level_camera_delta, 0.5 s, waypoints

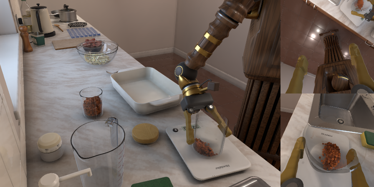R 193 405 494, 23 57 -79, -96 0 -27, 100. L 465 49 511, 1 100 0, -94 1 34, 100. Camera 469, 0 48 88, 100 0 0

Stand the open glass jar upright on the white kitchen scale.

R490472535 L500500500500500500500
